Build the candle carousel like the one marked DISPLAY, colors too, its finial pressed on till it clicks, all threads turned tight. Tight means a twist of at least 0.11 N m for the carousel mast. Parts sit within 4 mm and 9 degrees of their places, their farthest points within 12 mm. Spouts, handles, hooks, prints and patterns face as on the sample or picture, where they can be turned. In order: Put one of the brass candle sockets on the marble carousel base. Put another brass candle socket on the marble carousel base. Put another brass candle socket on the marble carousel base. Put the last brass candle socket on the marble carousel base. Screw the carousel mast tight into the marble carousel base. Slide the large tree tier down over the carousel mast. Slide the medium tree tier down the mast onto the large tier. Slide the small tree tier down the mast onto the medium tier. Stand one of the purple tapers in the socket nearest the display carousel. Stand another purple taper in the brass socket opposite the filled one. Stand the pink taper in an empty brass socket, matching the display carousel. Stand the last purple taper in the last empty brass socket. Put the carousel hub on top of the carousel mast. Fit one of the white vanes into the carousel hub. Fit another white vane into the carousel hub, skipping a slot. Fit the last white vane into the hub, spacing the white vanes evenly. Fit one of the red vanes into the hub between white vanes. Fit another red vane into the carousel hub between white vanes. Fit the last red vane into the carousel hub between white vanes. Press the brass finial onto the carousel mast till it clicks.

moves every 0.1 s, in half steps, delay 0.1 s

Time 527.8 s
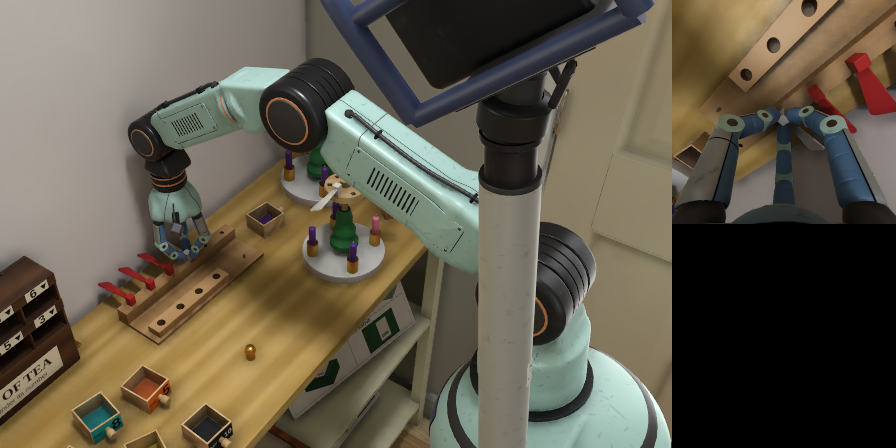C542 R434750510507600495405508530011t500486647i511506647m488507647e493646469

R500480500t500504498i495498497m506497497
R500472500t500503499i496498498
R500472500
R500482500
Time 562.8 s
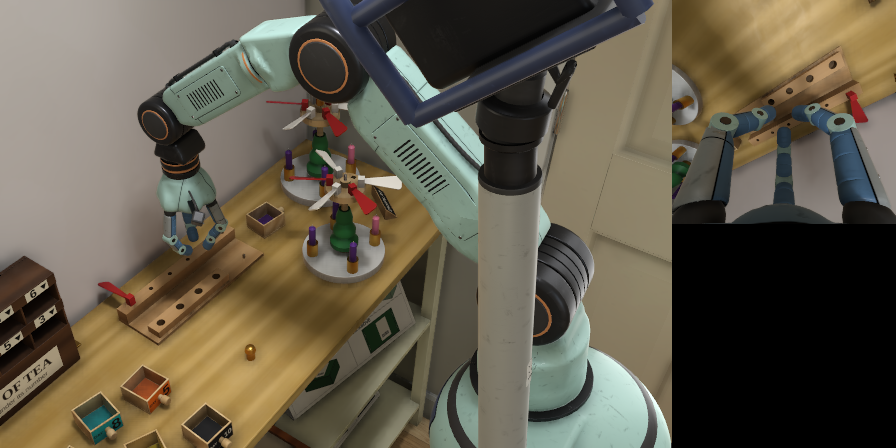C542 R441729491504600497402504517023t500481646i517510646m483510647e502620456

R417544471500514500500
R418544473500512500500
R422540475500512500500
R443530481500510500500
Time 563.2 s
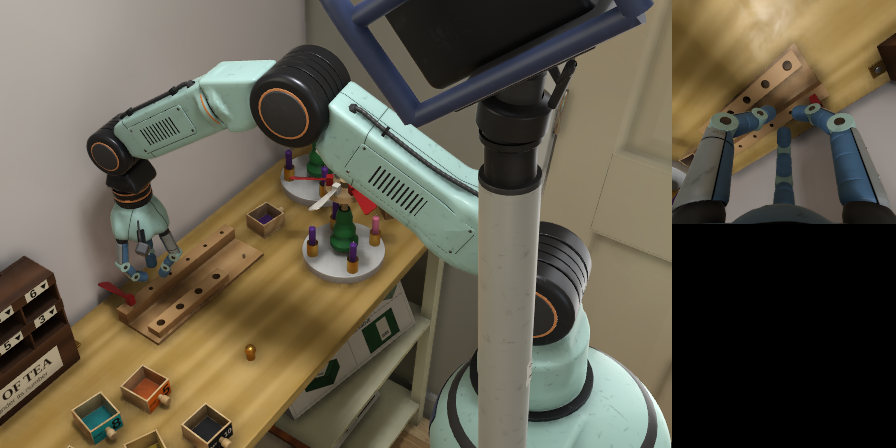C542 R422739485505600497404506527023t500481646i517510646m483510647e489637455

R464520488
R483508494
hold
hold
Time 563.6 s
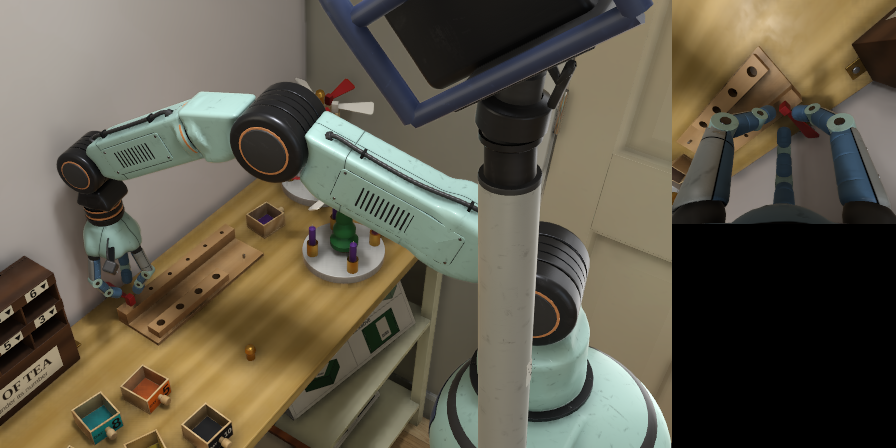C542 R413744482505600497405506531023t500481646i517510647m483510647e484647454

R501500502
R501500502500502500500
hold
R500500500
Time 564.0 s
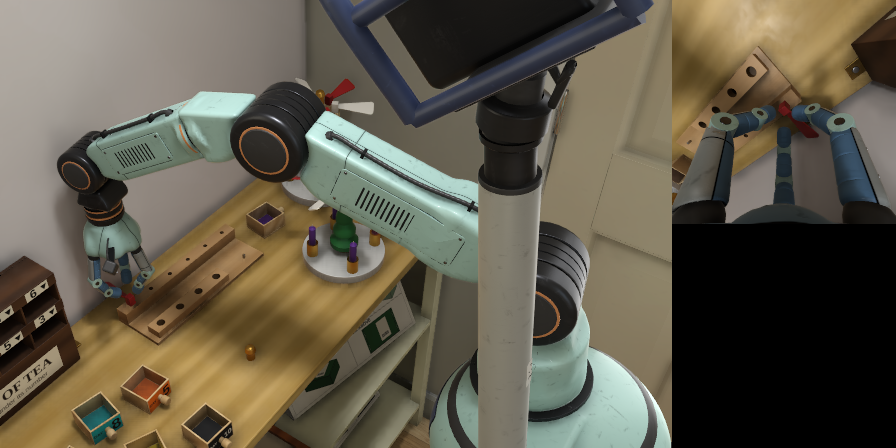C542 R413744482505600497405506532023t500481646i517510647m483510647e484647454

hold
R500502500
R500508500
R500516500
R500522500
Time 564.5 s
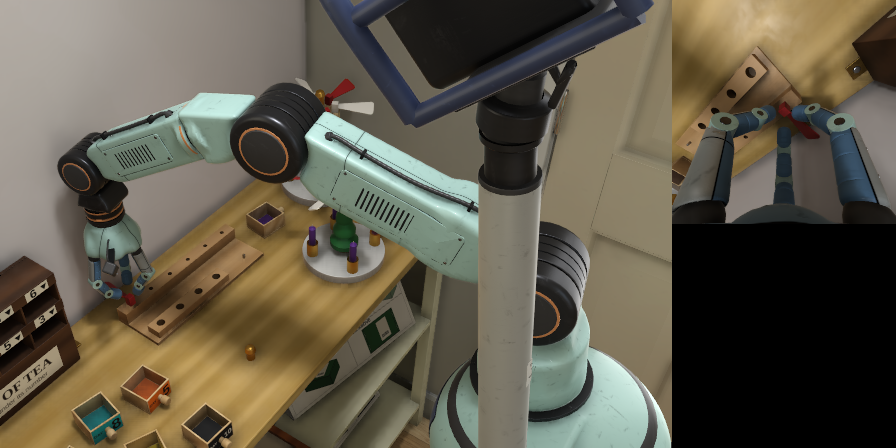C542 R413745482505600496405506532023t500481646i517510647m483510647e484647454

R500524500t500505500i496498500m504497500
R500520500500498500500
R501514502t500505500i496497500m504497500
R500508500t500505500i496497500m505498500
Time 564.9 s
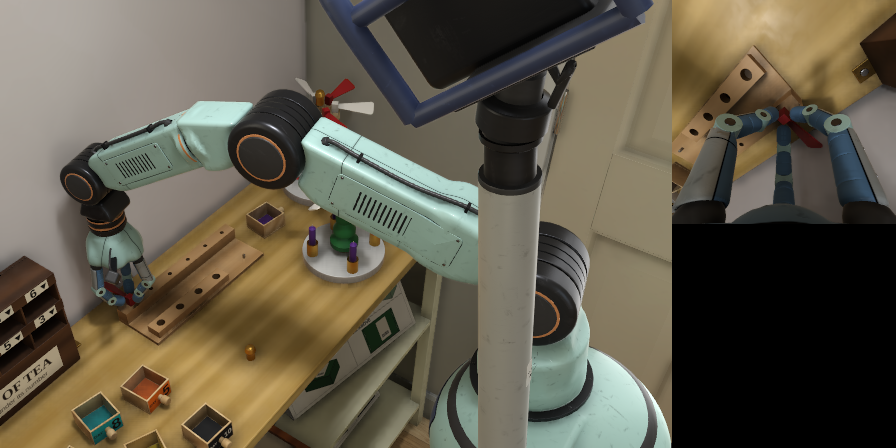C542 R413749482505600496405506531015t500485646i514508647m486508647e483650454

Rt500499500i496497500m505498500
R500502500t500501499i499500499m502499499
Rt500505498i495498497m505497497
Rt500506498i495498497m506497497
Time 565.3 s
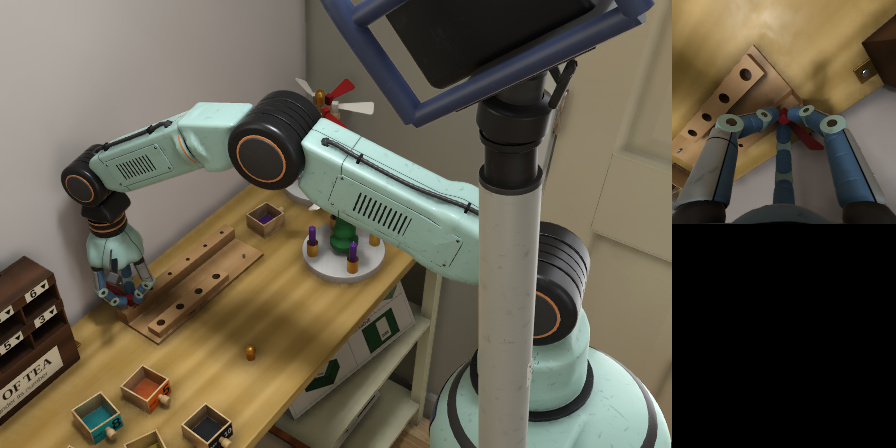C542 R413750482505600497405506531012t500485647i512506647m488507647e483650455

Rm506497497
hold
Ri495497497
R500498500
R500490500
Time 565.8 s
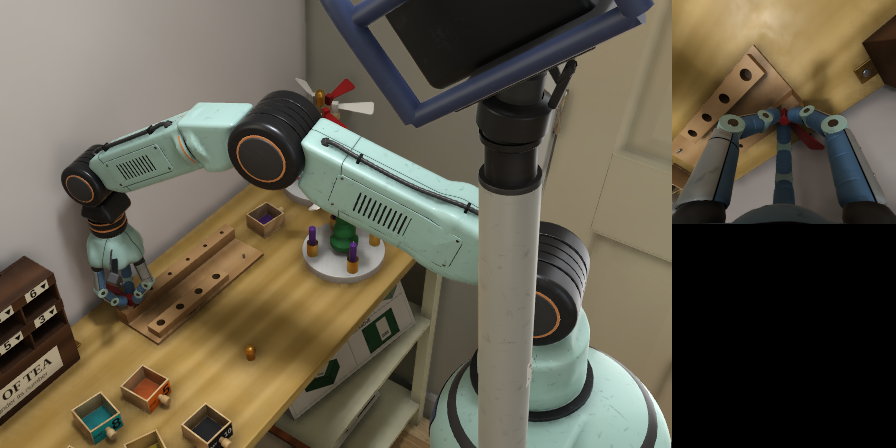C542 R413750482505600497405506531011t500487646i512507646m488507647e483650455

R500480500
R500472500
R500472500
R500482500
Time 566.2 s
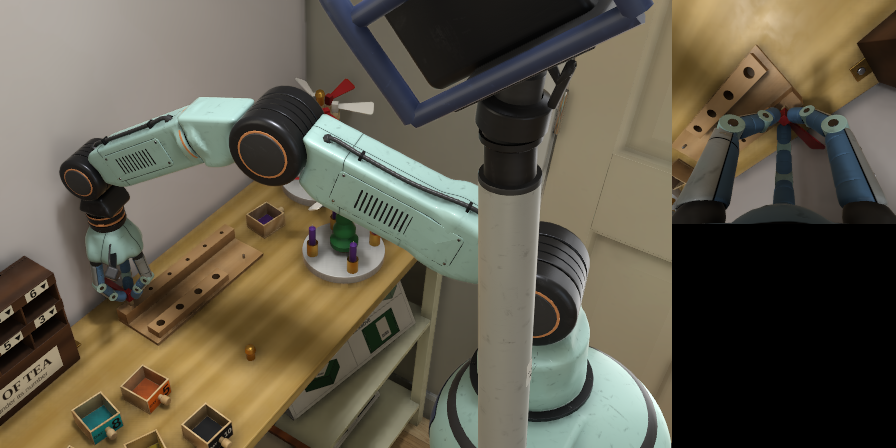C542 R413746482505600497405506531011t500487647i512506646m488507647e484648454

hold
hold
hold
R505488502500504500500t500510495i488493493m513491492
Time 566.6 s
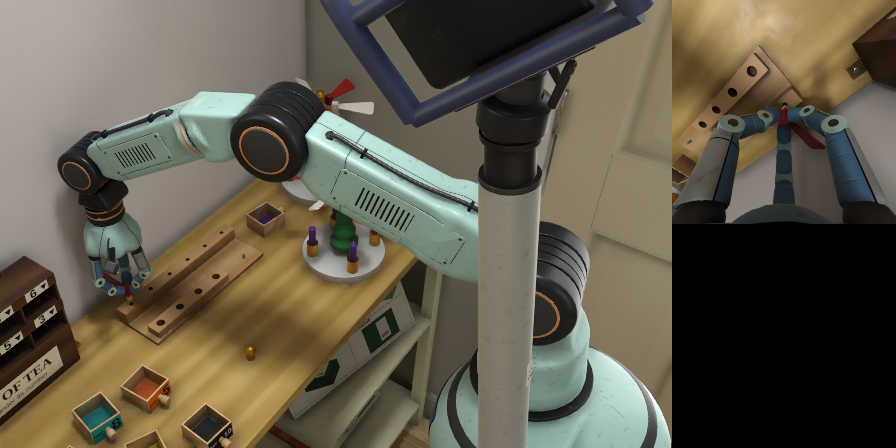C542 R413744482505600497405506531011t500487647i512506646m488507647e484647454

R513472506500508500500t500519489i477488485m523485483
R531448514499518498500t500525484i470483476m530481474
R549430521500526496500
R556420526500532496500i471485477
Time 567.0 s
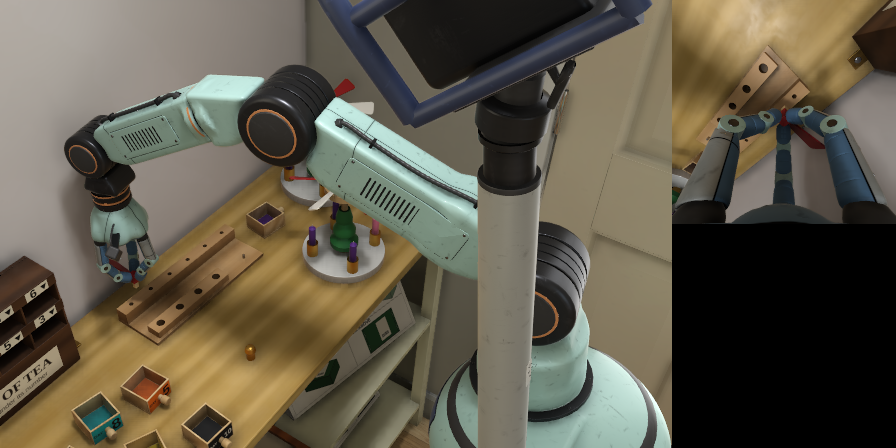C542 R418736484505600496409506540008t500488646i510505645m489506646e487641455

R560418528500534496500
R560416528500534496500m531483475
R562418529500534496500
R565426530502532495500
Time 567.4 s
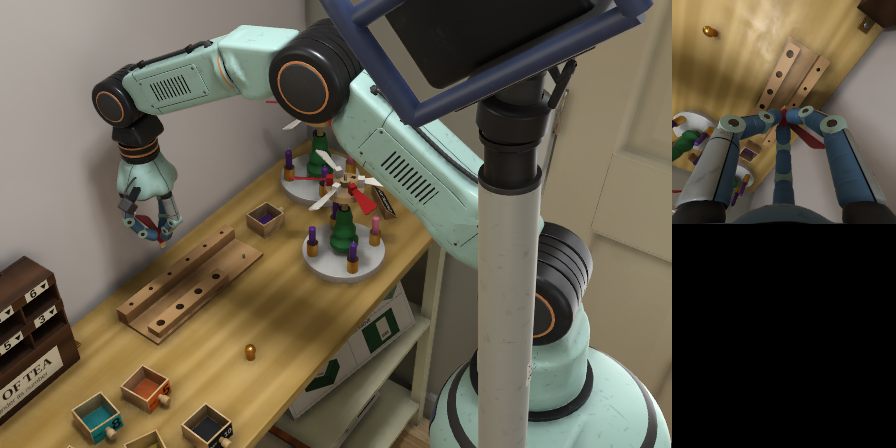C542 R431718490506600494422508562008t500489645i510505645m489506646e497625456

R572434533502532495500
R575448535502534495500
R579462538502534495500
R584476539502534495500
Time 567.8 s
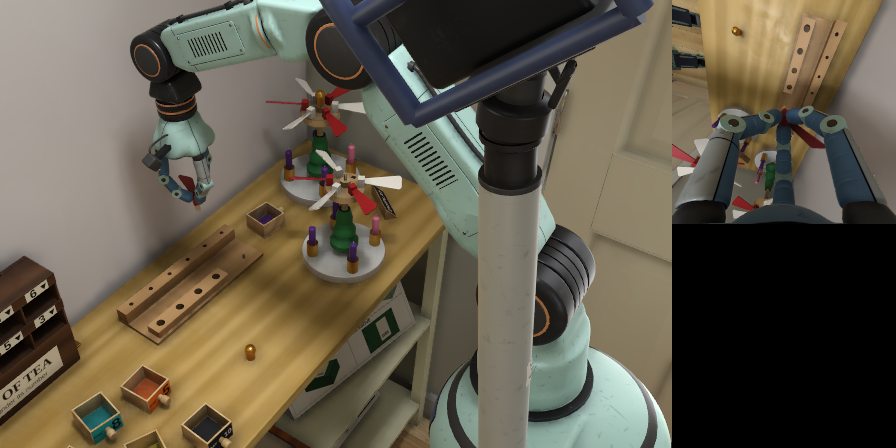C542 R447705498508600494441510580008t500489645i510505645m489506646e509614456

R587488540502534495500
R591496543502534495500
R595498545503534494500
R596500544503534494500
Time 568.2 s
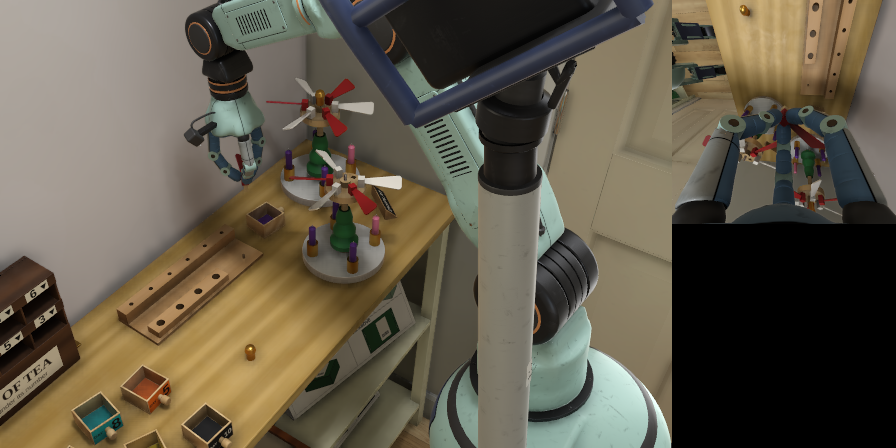C542 R467702507509599492464510593008t500489645i510505645m489506646e519607457

R596500544504534495500
R594500543504532495500m531482474
R594500543503532494500
R594500543504534495500
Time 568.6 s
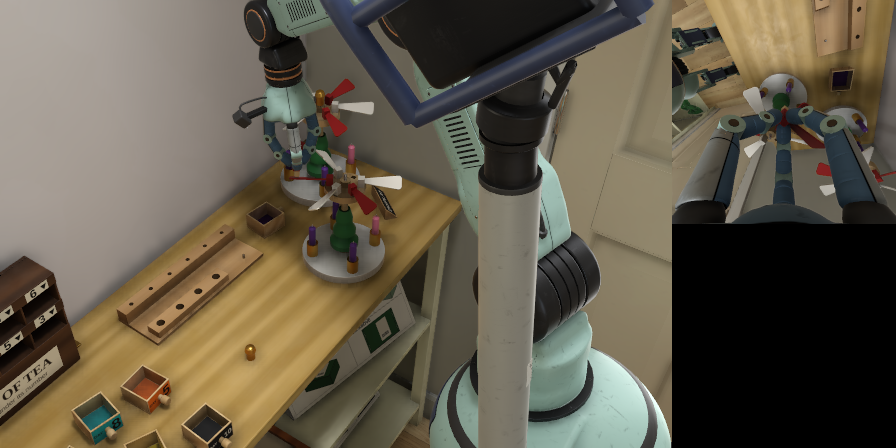C542 R488702517510599492489509599008t500489645i510505645m489506646e528603459

R592502544504534495500
R582508539504532495500
R565516530504528495500
R538526518504522495500
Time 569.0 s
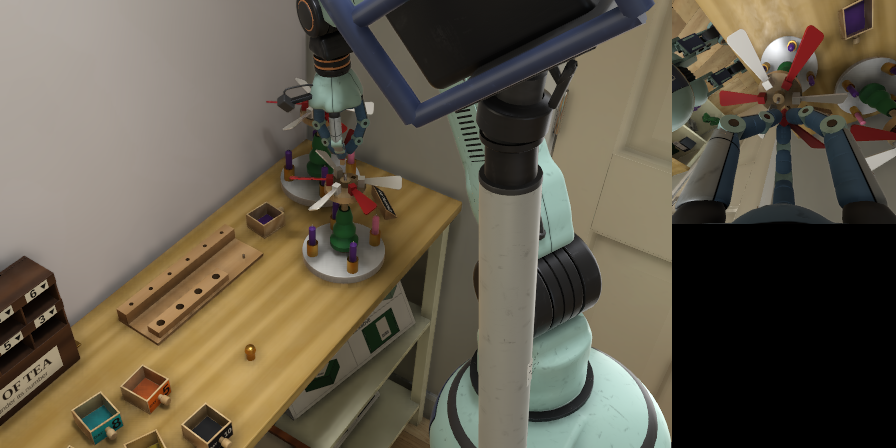C542 R507703526511599492514506599008t500489645i510505645m489506646e535601461

R516530507502514496500
R504522502i471486478
R500508500500502500500
hold
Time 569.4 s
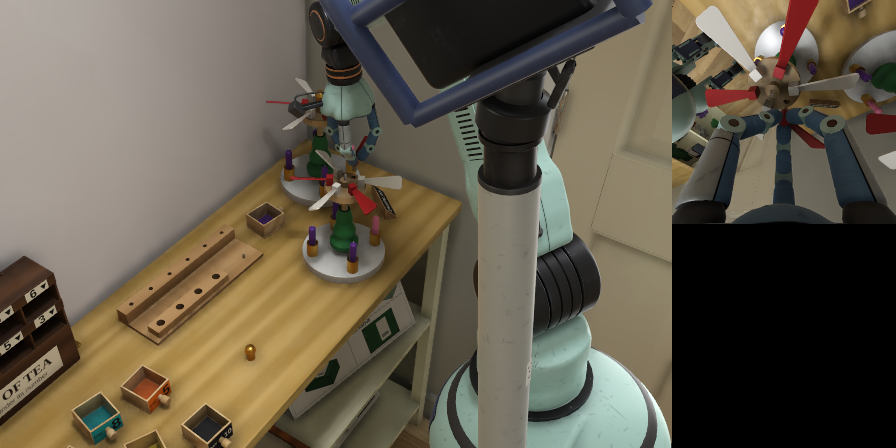C542 R511708528512599493523505597008t500489645i510505645m489506646e535603464

hold
hold
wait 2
R500504500502504503500
R500508500503508505500
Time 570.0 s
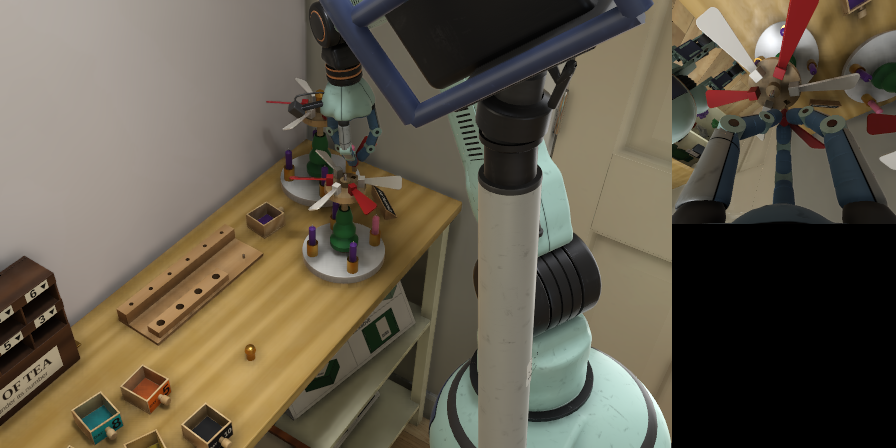C542 R511709527511599493523504597008t500489645i510506645m489506646e535603464

R501510502504508507500
R501514502502508508500
R500518500
R500518500
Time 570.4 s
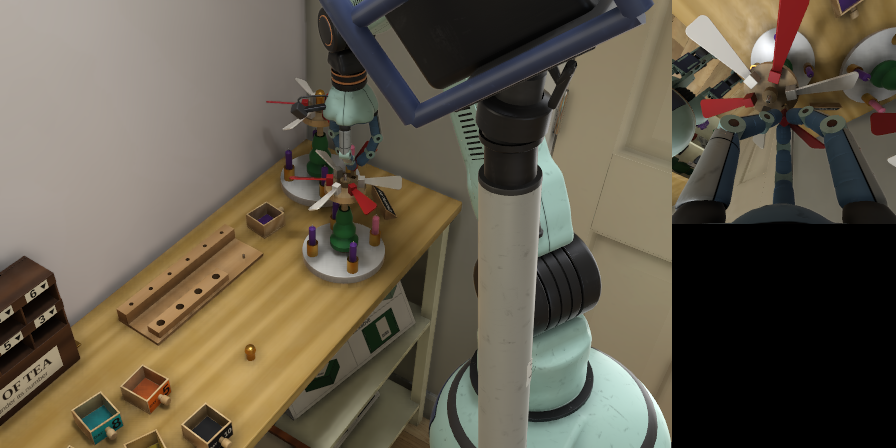C542 R511711527506600494529504596008t500489645i510506645m489506646e536602464

R500518500
R500518500
R501520497
R499526498
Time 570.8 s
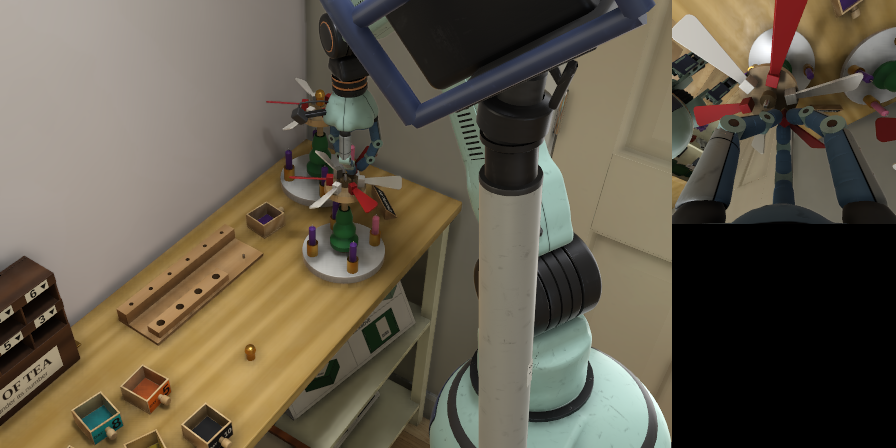C542 R511714528506600494529504596007t500489645i510506645m488506646e536603465

R499528498t499522486i471486478
R501528497i471483476m531483475
R501526497
R499524498
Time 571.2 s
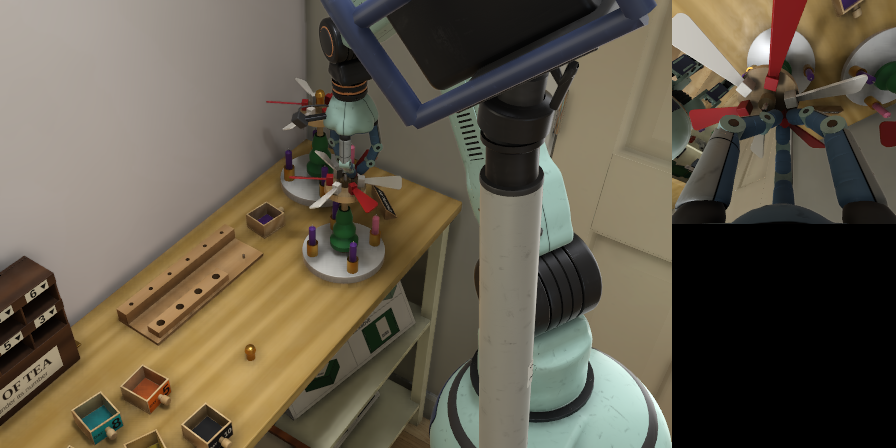C542 R511716528506600495529503596007t500490644i510506645m488505646e536604466

hold
hold
hold
R499510498
R500504500
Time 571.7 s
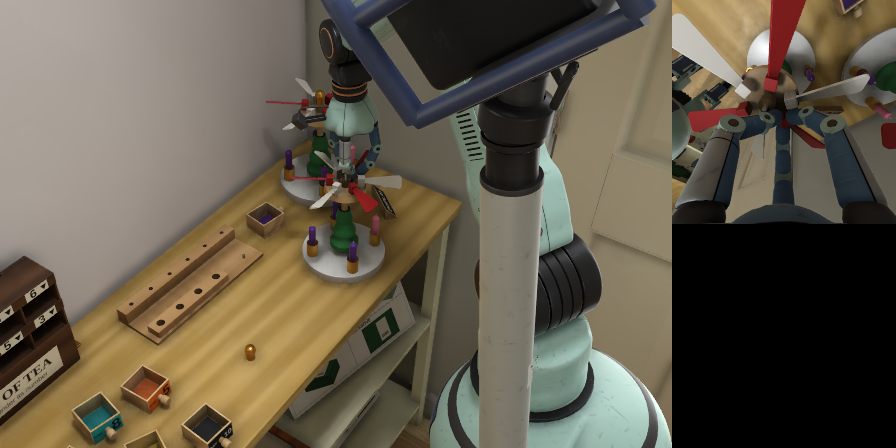C542 R511716528506600495529504596007t500490645i510505645m488505646e535604466

R498502501500498500500
R498502501500496500500
R500504500500496500500
R500504500500496500500
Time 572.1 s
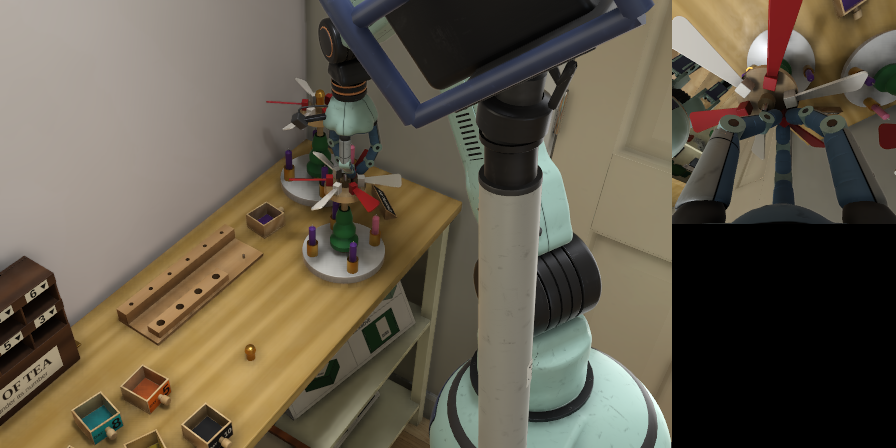C542 R510716528506600495527504596007t500489645i510505645m488505646e536604466

hold
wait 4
R500502500t500512494i484491491m517491490
R500500500t500499500i499500500m501500500
R500500500t500498500i501501500m498501500
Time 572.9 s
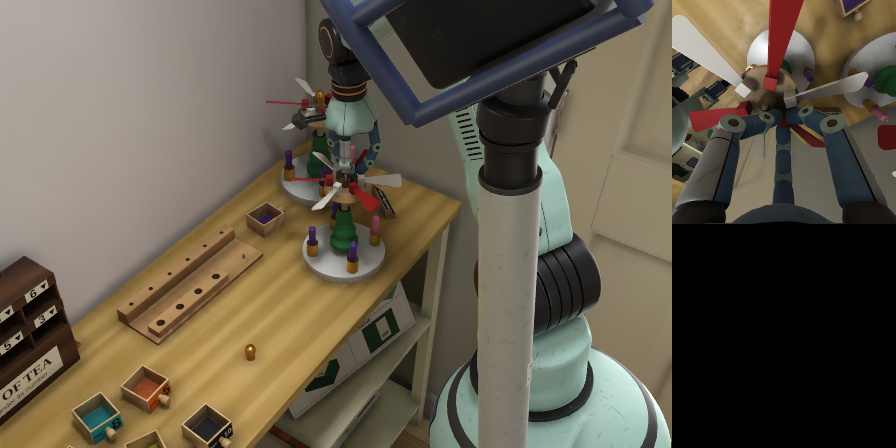C542 R510716528506600495526503596008t500489645i510505645m488506646e536603466

R501500502t500498499i502501499
R502500503
R502500503t500499500
hold
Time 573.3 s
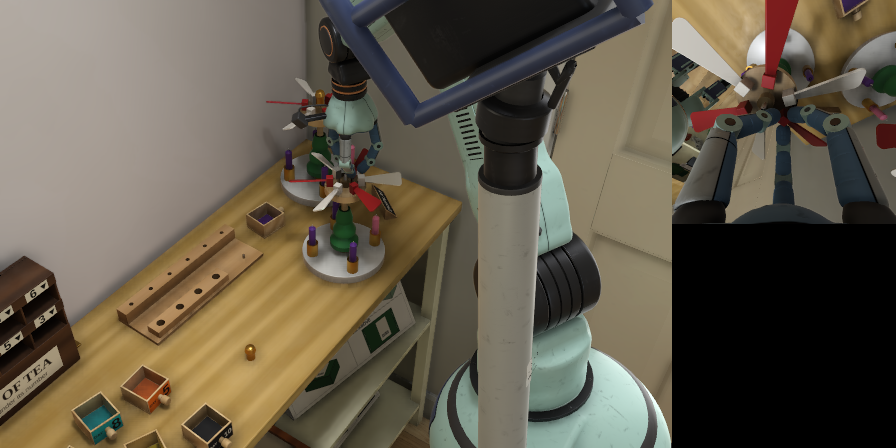C542 R511715528506600495526504596013t500486645i513506645m486507646e536604466

Ri499501500
Ri499500500
hold
hold
R500496500
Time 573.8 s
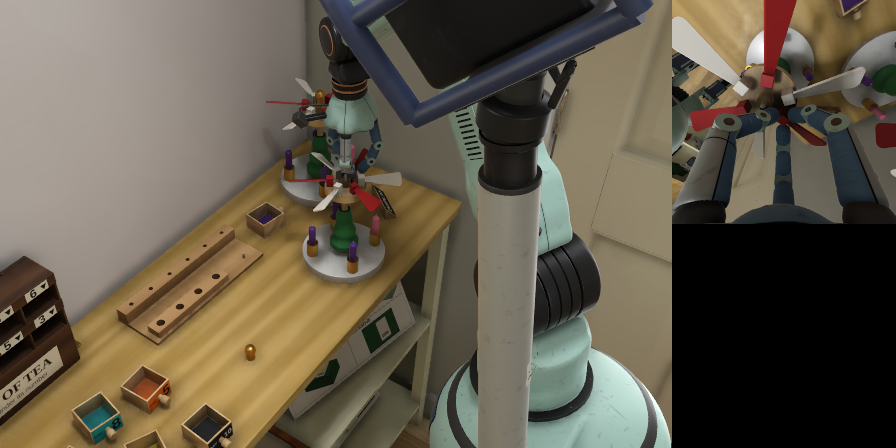C542 R511715528506600495526504596014t500485645i513506645m486507646e536604466

R499490498t500501500
R499478498t500502499
R497470495500498500500t500496499i505503500m494503500
R487470477498494501500t500493501i506504501m494504500
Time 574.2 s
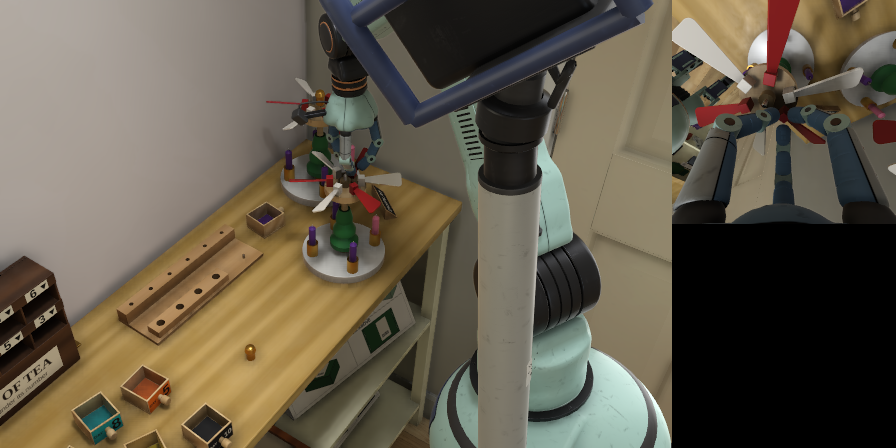C542 R511713528506600495526504596013t500486645i513506645m486507646e536603465

R473472456498488501500t500493501i506504501
R458478434500482500500t500496501
R449482418501478502500t500498501i502502501
R446486413499478503500t500498501
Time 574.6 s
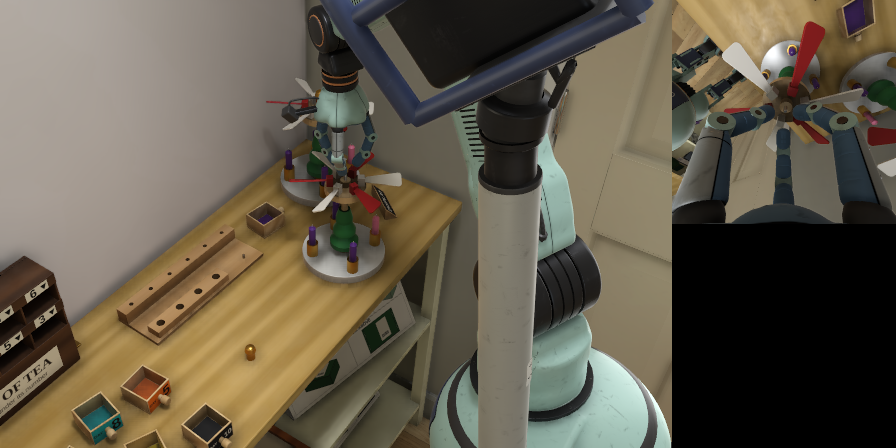C542 R505707519506600495518504598027t500479646i519510646m481510646e536599457

R446490413499478503500
R444502414499476503500m500501500
R445516416499476503500
R450534420499476503500
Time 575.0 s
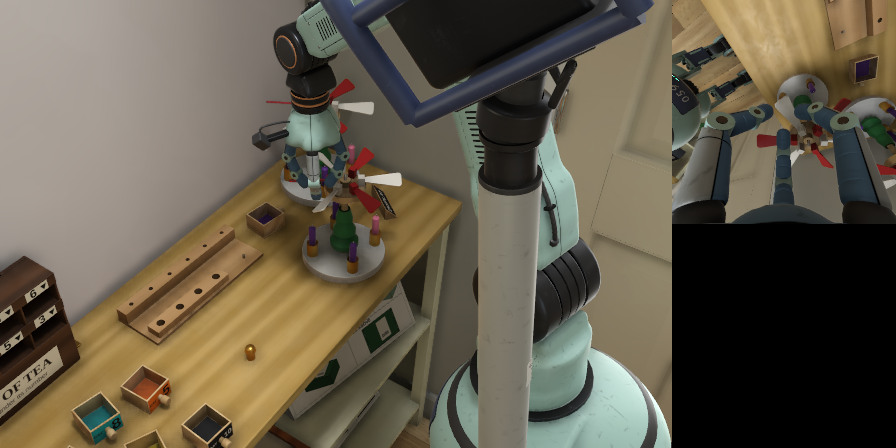C542 R493705500505600497500503600029t500477647i519511646m480511646e536594447

R454550427498474505500
R459564436498474505500
R463574438499474503500
R465576442501476502500
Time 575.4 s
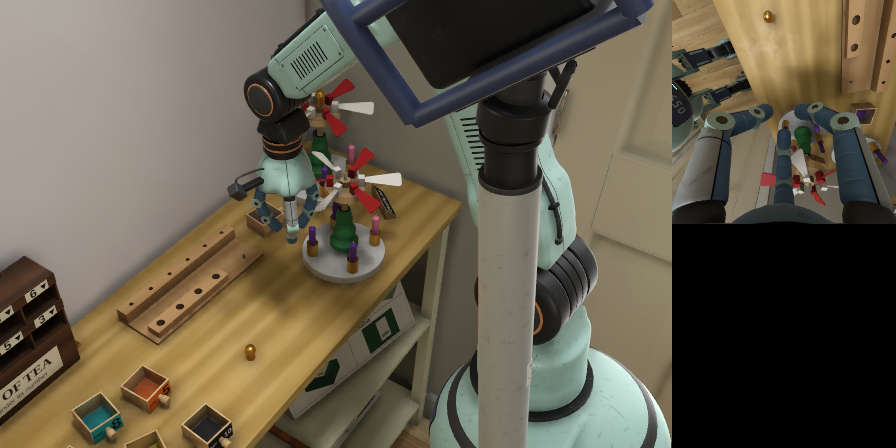C542 R482716484503600498480503598029t500477647i519511646m480511646e531595444

R465576442502478503500
R465578442500478504500
R464576445500478504500
R464576445499478503500
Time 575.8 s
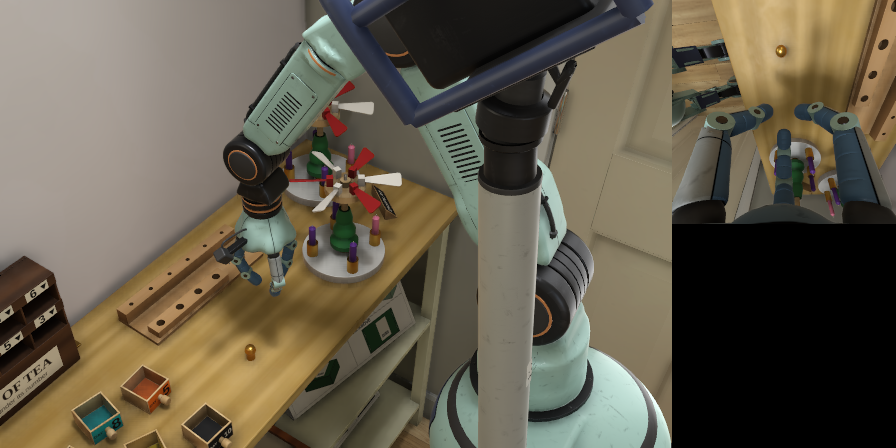C542 R474733471502600499463502593029t500477647i520511646m480511646e520601445

R468570447501478502500
R476552461502484503500
R486534476500490504500
R494516490
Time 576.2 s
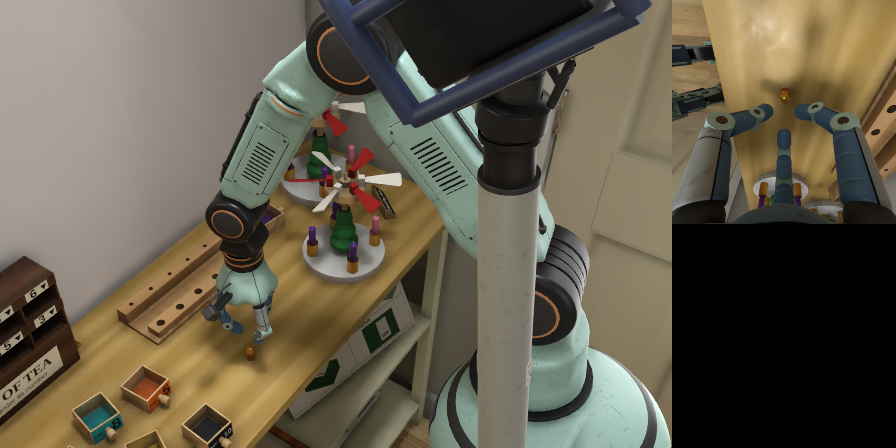C542 R467747460501600500449500586029t500477647i520511646m480511646e508609445

R498504497
R500500500500500500500
R500500500
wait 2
R500508500
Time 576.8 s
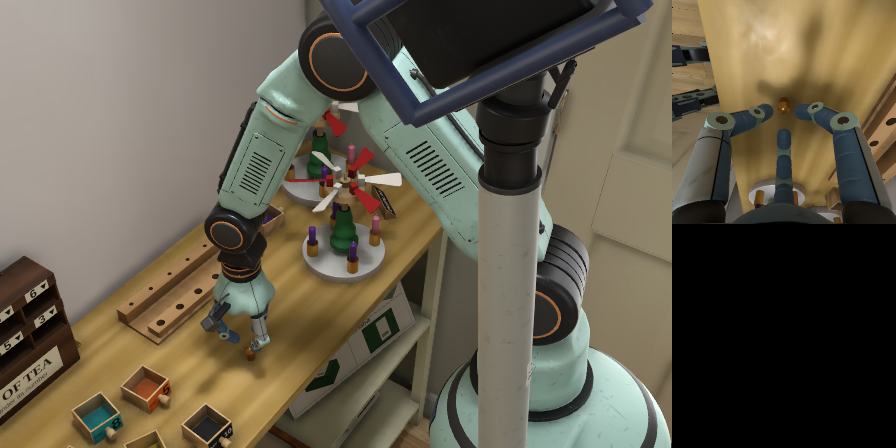C542 R466750458500600500448500585029t500477647i520511646m480511646e506611445

R502518499
R502526499
R500526500t500505500i496498500m504498500
R500522500
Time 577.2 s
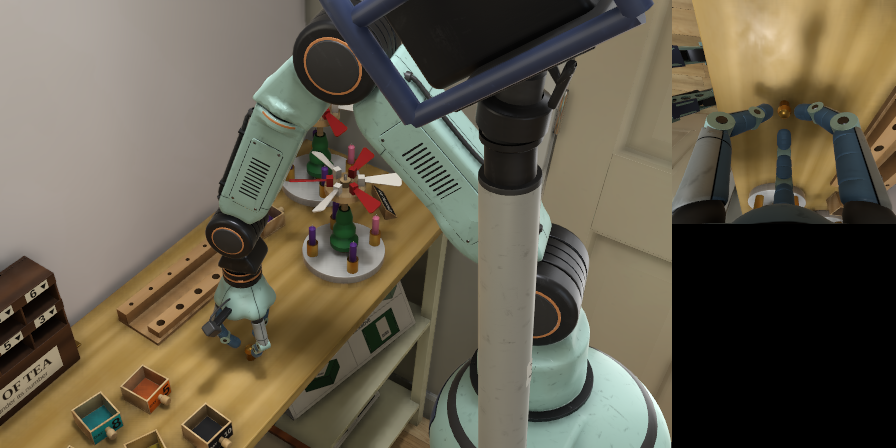C542 R467753458500600500448500585029t500477647i519511646m480511646e504613445

R500516500t500505500i496498500
Rt500505500i496497500m504498500
Rt500505500i496497500m504498500
R500500500t500505500i496497500m504498500
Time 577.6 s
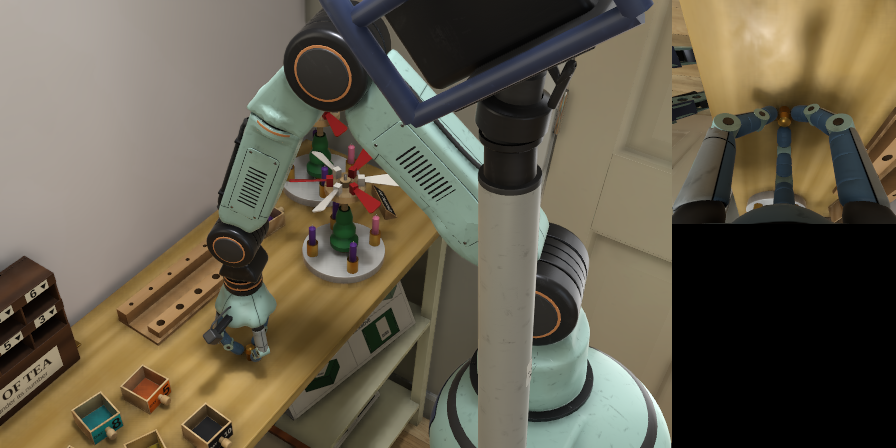C542 R466757458500600500448500585019t500483647i515509647m484509646e502615446

Rt500500499i499500500m504497500
Rt500506497i492496496m506496497
Rt500517491i479488486m519488487
Rt500522488i474485481m525486482
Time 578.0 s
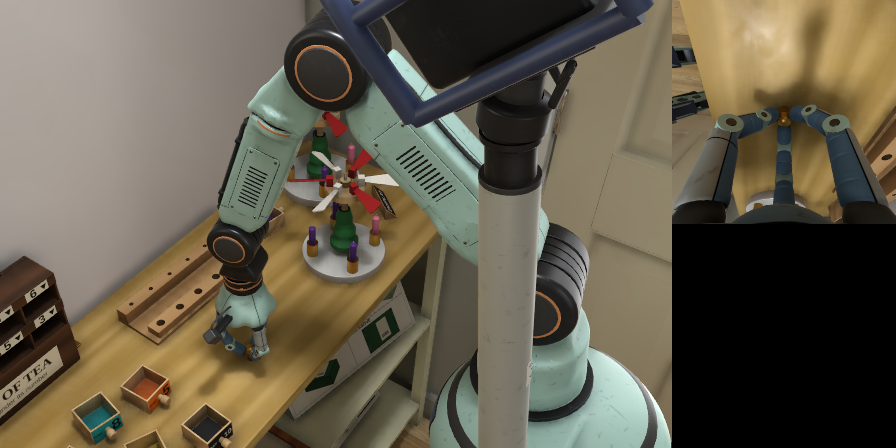C542 R466756458500600500448500585014t500485647i513508647m487508647e502615446

hold
R500498500
R501486502m523486483
R503472505
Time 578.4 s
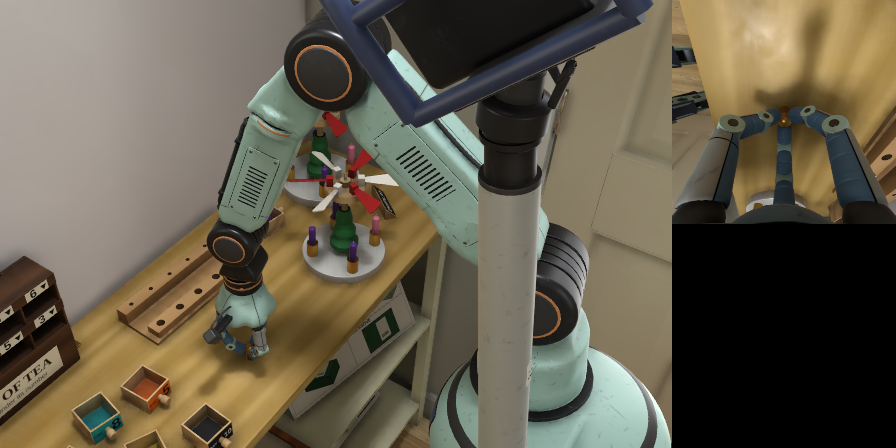C542 R467756458500600500448500585011t500487646i512507646m488507646e502615446

R507460521500506500500
R515454538500514500500
R520444555500520500500
R525436564499524498500
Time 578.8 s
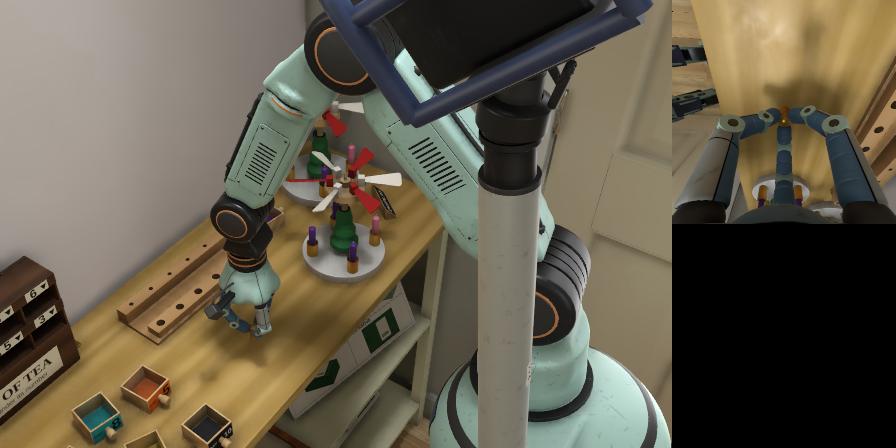C542 R469747464500600500454500589011t500487646i512507646m488507646e508610447

R525434569499526498500
R526434570500526500500t500521488i475484481m525485481
R526432570502526499500t500523485i472482477m528484477
R525434569502526499500t500526483i469481474m531482474
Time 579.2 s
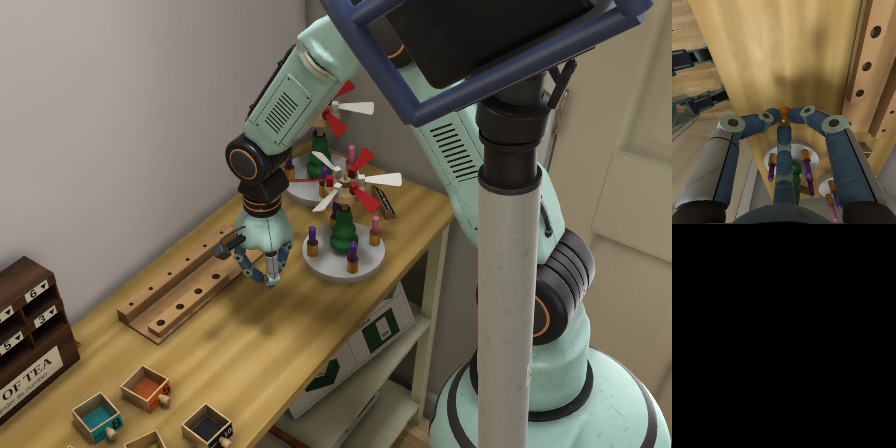C542 R475732479500600500472500596011t500487646i512507646m488507646e519603449

R523434570502524499500t500527482i468481472m532481472
R526434570500524500500
R525434569500524500500
R527436568501526497500
